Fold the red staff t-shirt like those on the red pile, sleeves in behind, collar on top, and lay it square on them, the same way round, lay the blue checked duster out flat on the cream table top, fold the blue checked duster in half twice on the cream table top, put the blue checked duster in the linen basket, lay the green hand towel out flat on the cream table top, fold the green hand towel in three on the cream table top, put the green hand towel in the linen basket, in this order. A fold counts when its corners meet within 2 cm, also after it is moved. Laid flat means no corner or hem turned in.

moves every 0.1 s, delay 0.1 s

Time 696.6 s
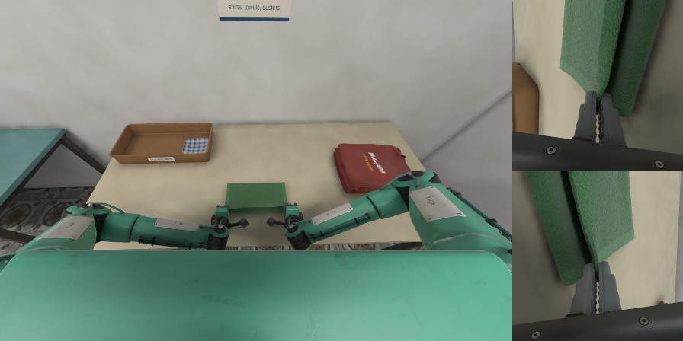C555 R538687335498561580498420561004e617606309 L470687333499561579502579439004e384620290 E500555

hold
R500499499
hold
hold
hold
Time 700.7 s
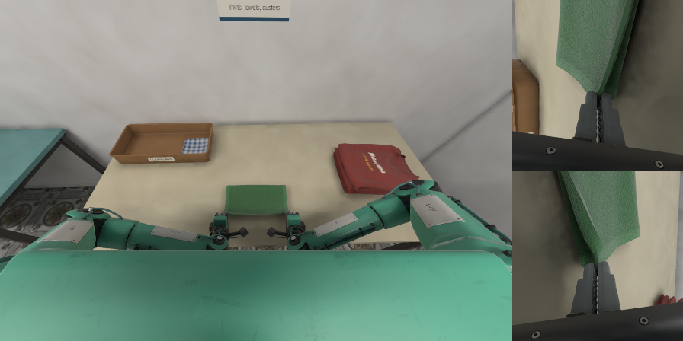C555 R538685325498560580498420560003e619610305 L469685324498560580501580440004e383621288 E500555

hold
L500500499500500500504
hold
hold
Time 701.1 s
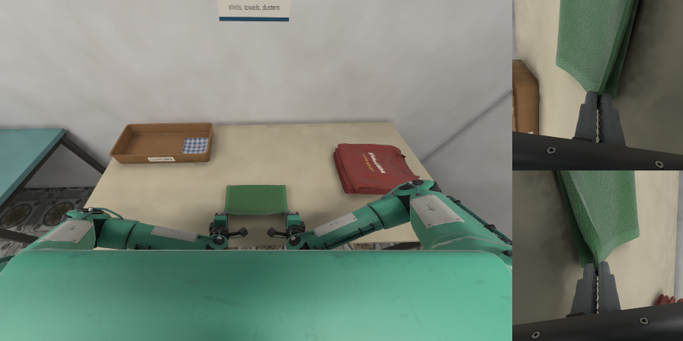C555 R538685325498560580499420560004e618610305 L469685324498560580501580440004e383621288 E500555

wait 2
R500496504498500500500 L501496504498500500500
R500492509496500500500e503487508 L501492509496500500500
R500487514494500500500 L500487513494500500500
R501484516493500500500 L499484515493500499500
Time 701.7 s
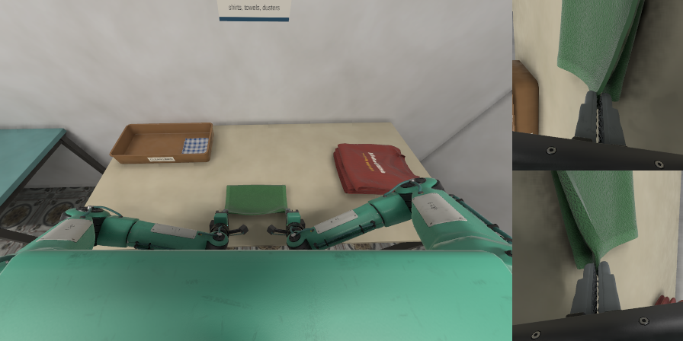C555 R538684327498562578498422562004e619608306 L470683327498563578501578437004e383620289 E500555

R500480515492500500500 L499481516492500499500
R500479513491500500500 L500479514492500500500
R500479514491500500500 L501479514492500500500e498483516
R500481516492500500500 L500481516491499500500
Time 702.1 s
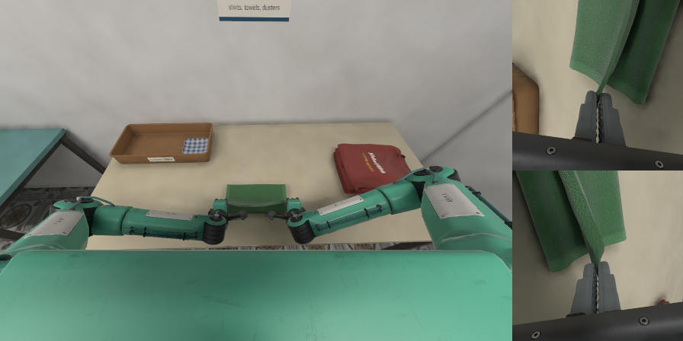C555 R538676334498571570498430571004e623599310 L470676333499571570501570429004e380614293 E500555

R499483518492500500500e502476511 L500483518491499500500
R499484519491500499500 L500484519491500500500
R500484520491500499500 L500485520491500500500
R500485520491500500500 L500486520491500500500
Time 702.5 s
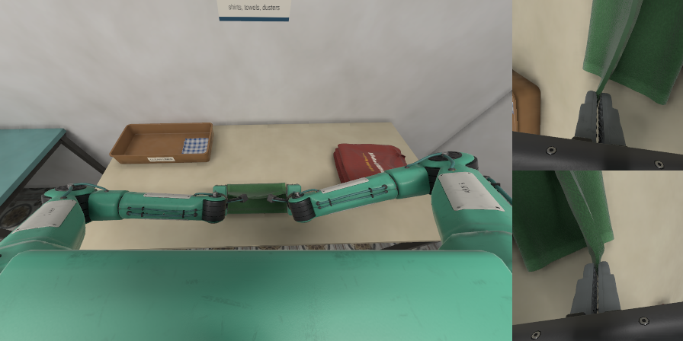C555 R537669342498579561498439579004e624589314 L470669341499580560502560420004e380606300 E500555

R500488521492500500500 L500488521492500500500
R500491522492501500500 L500490522492500499500
R500493523491501500500 L500492523492500499500
R500494523491500500500e493483510 L500494524491500500500
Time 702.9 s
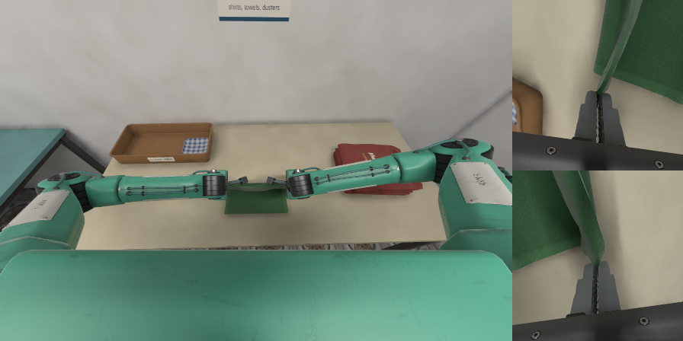C555 R537664351499586550498450586003e624581317 L470664350499587550502550413004e380601305 E500555

R499495524492500500500 L500495524491500500500
R499496524492500500500 L500496524492500500500e509489514
R500498524492500500500 L500500523493500500500e510491513
R500501524493500500500 L500503523493500499500
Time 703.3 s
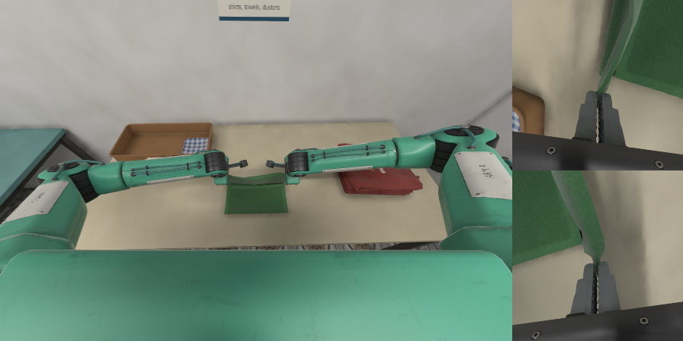C555 R537662362499592538498462592003e621575320 L470662361499592538502538408004e383596310 E500555

R500505523494500500500 L500505524494500499500
R500506523494500500500 L500505524494500500500
R499507523494500500500 L500507523494500500500
R500509522495500500500 L500509522494500500500
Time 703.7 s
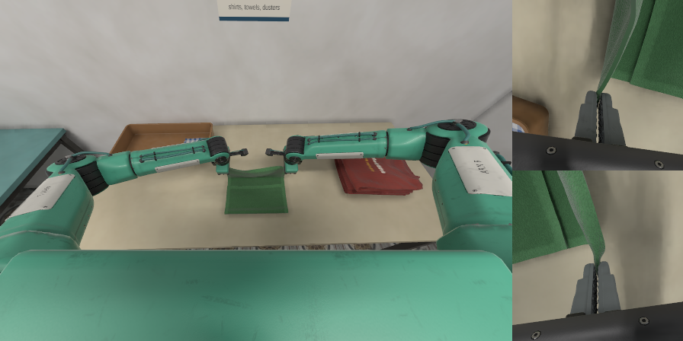C555 R537664372499596529498471596003e617574324 L470664372500596529502529404004e388595314 E500555

R500511520495500500500 L500512519495500500500
R501512517496500500500 L500512517496500500500
R500510513497500500500 L500510513497500500500
R500507509498500500500 L500506509498500500500
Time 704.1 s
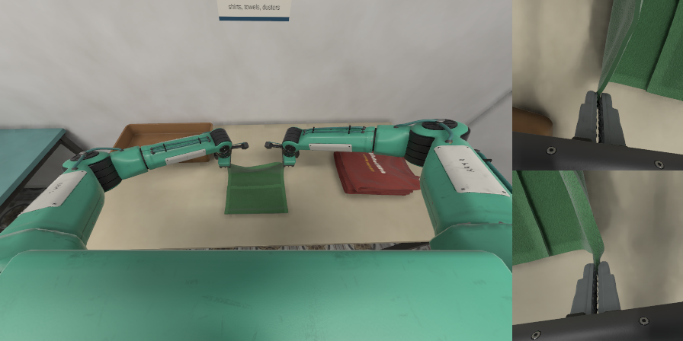C555 R537669382499598521498479598003e611576326 L470669381500598521502521402004e394596318 E500555

hold
R500500500 L500500500
hold
hold
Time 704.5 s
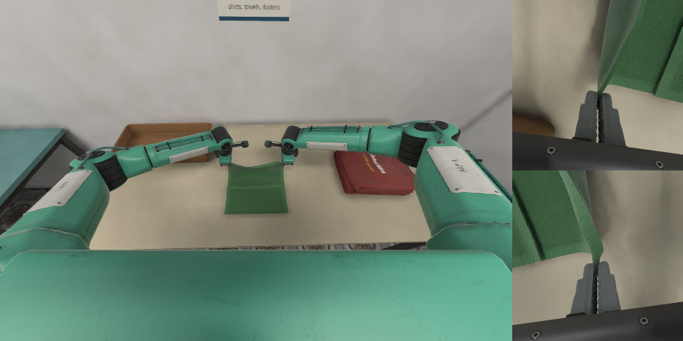C555 R537672384499598519498481598003e608578327 L470671383500598519502519402004e397596319 E500555

hold
hold
R500498494502500500500e500497501 L500499494502500500500
R500498488504500500500 L500498488504500500500
R501497482507500500500 L500497481507500500500
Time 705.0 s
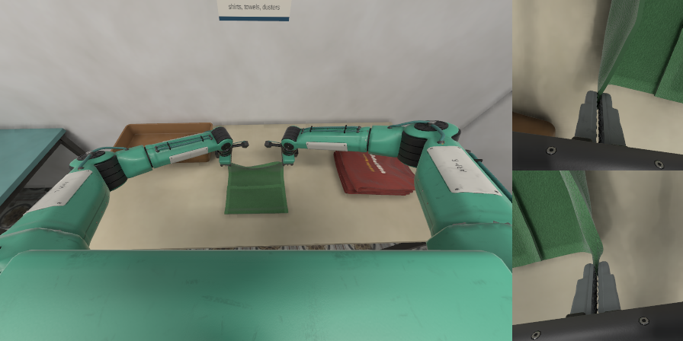C555 R537672383499598521498479598003e609577327 L470671383500598520502520402004e396596318 E500555

R501498477509500500500 L499497478509500501500
R500499476509500500500 L500500476509500501500e488502491
R500501477509500500500 L500501477509500500500
R500503478510500500500 L500503478510500500500
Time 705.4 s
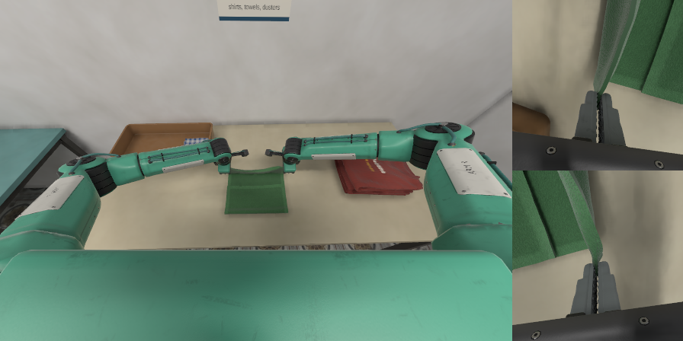C555 R537671375499595532498468595003e614577324 L470671375499595532502532405004e390597314 E500555

R500504477510499500500 L500504478510500500500
R500504477510500500500 L500503477510500500500
R500504477510500500500 L500504477510500500500
R500505478510500500500e504513493 L500505478510500500500
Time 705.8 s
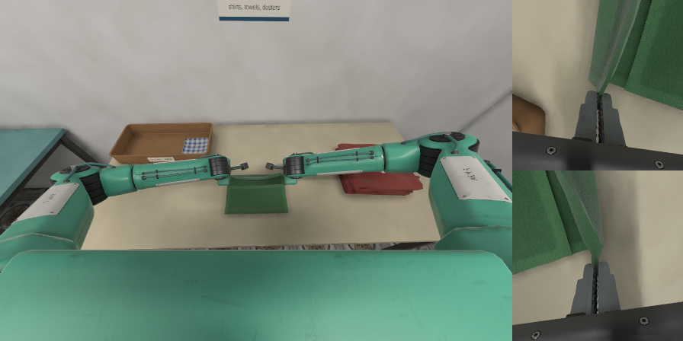C555 R537673366499589545498455589003e619581320 L470673365499589545502545411004e385601309 E500555

R501507478510500500500e503513493 L500506478509500501500
R500508479509500500500 L500507478509500501500
R500509479509500500500 L500508479510500500500
R500509479509500500500 L500510479510500500500
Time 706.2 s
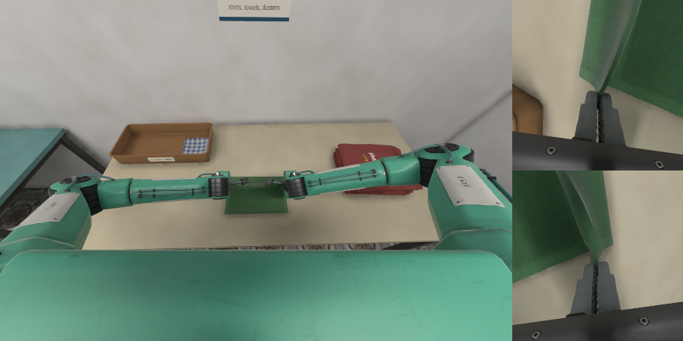C555 R537676357499582558498442582003e621588317 L470675356499582557502557418004e383606303 E500555

R500509478509500500500 L500509479509500500500
R501509479510500500500 L500509479509500500500
R501510480510500500500 L500510479509500501500e501513489
R500510480509500500500 L500510480509500501500e502512490
